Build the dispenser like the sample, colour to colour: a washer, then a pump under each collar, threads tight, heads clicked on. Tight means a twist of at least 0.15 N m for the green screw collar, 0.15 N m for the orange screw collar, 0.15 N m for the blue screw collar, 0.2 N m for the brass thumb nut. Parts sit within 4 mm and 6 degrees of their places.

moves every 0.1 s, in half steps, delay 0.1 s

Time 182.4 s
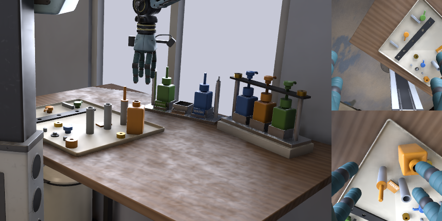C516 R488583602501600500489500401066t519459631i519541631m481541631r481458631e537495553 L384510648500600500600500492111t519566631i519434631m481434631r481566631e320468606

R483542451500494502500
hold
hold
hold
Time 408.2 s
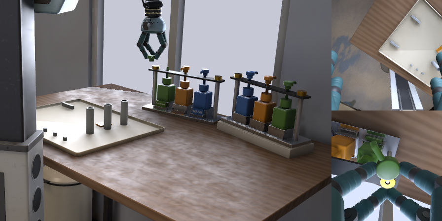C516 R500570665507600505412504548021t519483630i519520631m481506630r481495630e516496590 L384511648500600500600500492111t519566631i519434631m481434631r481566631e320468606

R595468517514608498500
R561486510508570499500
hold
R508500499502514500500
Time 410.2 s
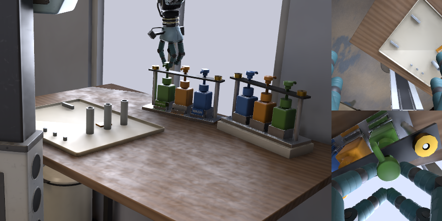C516 R511579667509599510445497583019t518484629i519520631m481505630r481495630e516501590 L383510647500600500600500492111t519566631i519434631m481434631r481566631e320468606

R502522500
R502512498
R502500498
R502498498
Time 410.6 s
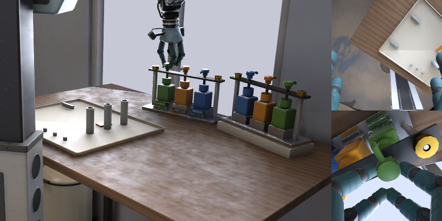C516 R511579667509599510445497583019t518484629i519520630m481505630r481495630e516501590 L383511648500600500600500492111t519566631i519434631m481434631r481566631e321469606

hold
R500500498
hold
hold
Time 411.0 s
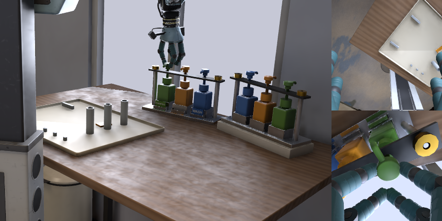C516 R512579667509599510445497583019t518484629i519520631m481505630r481495630e516500590 L384511648500600500600500492111t519566631i519434631m481434631r481566631e320469606

hold
hold
hold
R496502497
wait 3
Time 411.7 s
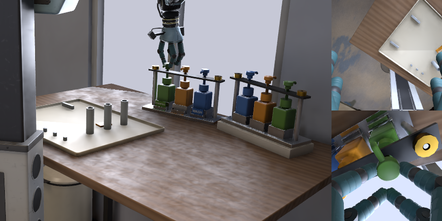C516 R511579667510599510445497583019t518484629i519520631m481505630r481495630e516500590 L384511648500600500600500492111t519566631i519434631m481434631r481566631e320468606

hold
R498494498
R498488498
hold
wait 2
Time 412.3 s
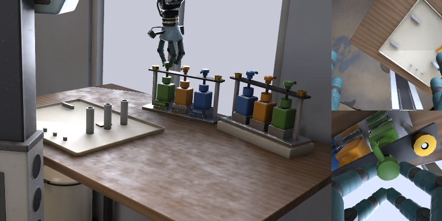C516 R511578668510599510445497583019t518484629i519520631m481505630r481495630e517500590 L384511648500600500600500492111t519566631i519434631m481434631r481566631e320468606

hold
hold
R501506496
R499512496
hold
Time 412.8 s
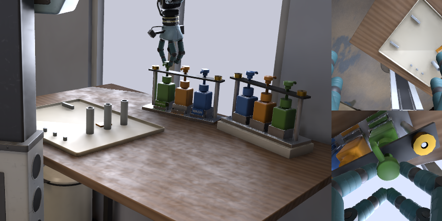C516 R511578667510599510445497583019t518484629i519520631m481505630r481495630e517500590 L384511648500600500600500492111t519566631i519434631m481434631r481566631e320468606

R498506498
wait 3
Rt500513495i500478491m500481489r500519489
Rt500500501i500499500m500501500r500501500
Rt500498500i500502500m500502500r500498500
Rt500496500i500504500m500504500r500496500
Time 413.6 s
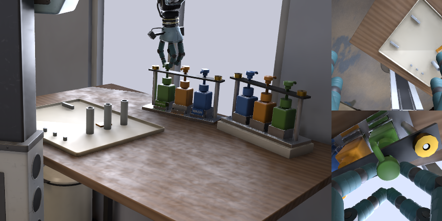C516 R511579667510599510445497583023t518483630i519522631m481507630r481494630e517500590 L384511648500600500600500492111t519566631i519434631m481434631r481566631e320468606

Rt500489500i500510500m500515500r500484500
Rt500485501i500512500m500520501r500480501
Rt501490501i500506500r500482501
Rt501499501i500499500m500511500
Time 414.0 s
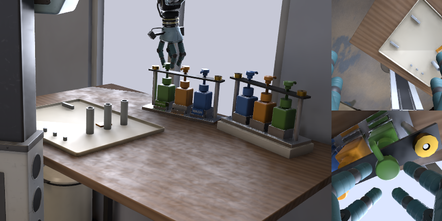C516 R511579667510599510445497583044t518470630i519531631m481521631r481479631e517500590 L384511648500600500600500492111t519566631i519434631m481434631r481566631e320468606

Ri500497500m500505500
Rt500502500
R499490496
R497470493500498500500m500501500r500499500
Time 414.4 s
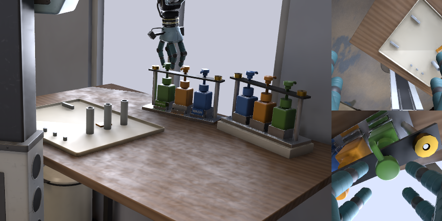C516 R511579667510599510445497583042t519471631i519529631m481528631r481472631e517500590 L384511648500600500600500492111t519566631i519434631m481434631r481566631e320468606

R505456481496476499500
R520450461490442500500
R536458441486408500500
R546468428484384501500
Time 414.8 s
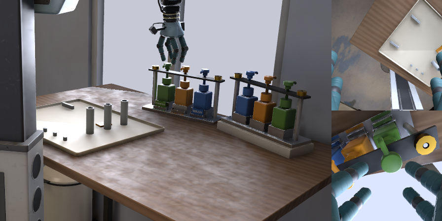C516 R513573664508599509432499573042t519471631i519529631m481529631r481471631e522497585 L383511648500600500600500492111t519566631i519434631m481434631r481566631e320468606

R551480423483374503500
R553486423483372503500
R545492430485382504500
R538496441489402504500
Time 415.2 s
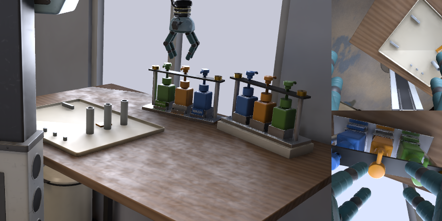C516 R521569653503600504401502515042t519471631i519529631m481529631r481471631e529495575 L384511648500600500600500492111t519566631i519434631m481434631r481566631e320469606

R525498457493430505500e514492474
R514500476495460503500
hold
hold
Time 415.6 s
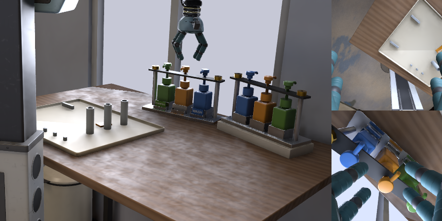C516 R525569646500600500403500477042t519471631i519529631m481529631r481471631e531494572 L384510648500600500600500492111t519566631i519434631m481434631r481566631e320468606

R496500497
hold
hold
hold
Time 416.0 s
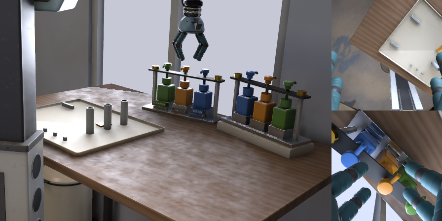C516 R525569646500600500403500476042t519471631i519529631m481529631r481471631e531494572 L384511648500600500600500492111t519566631i519434631m481434631r481566631e320468606

Rt500495502i500505502m500506502r500494502
Rt500483503i500517503m500518503r500482503
Rt500471501i500529501m500529501r500471501
Rt500470498i500531498m500531498r500469498
Rt500479497i500523497
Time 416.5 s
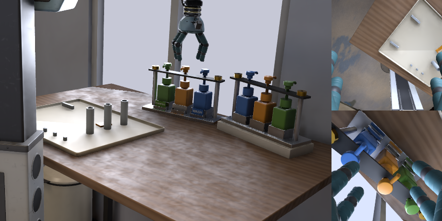C516 R525569646500600500403500476083t519449634i519549634m481549634r481451634e531494572 L384511648500600500600500492111t519566631i519434631m481434631r481566631e320468606

Rt500490498
Rm500505499r500495499
hold
hold
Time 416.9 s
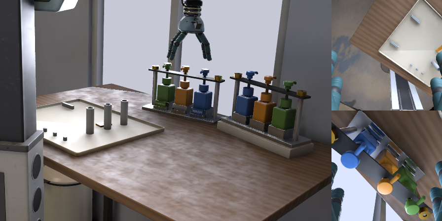C516 R525569646500600500403500476111t519434631i519566631m481566631r481434631e531494572 L384511648500600500600500492111t519566631i519434631m481434631r481566631e320468606

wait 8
R491498509502520498500t500506500i500494500m500494500r500506500
R482496522503546496500t500512500i500488500m500488500r500512500
R472496538505578495500t500512500i500488500m500488500
R462494551505600495500t500511500i500489500m500489500r500510500
R456496558507616495500t500511500i500489500m500489500r500510500
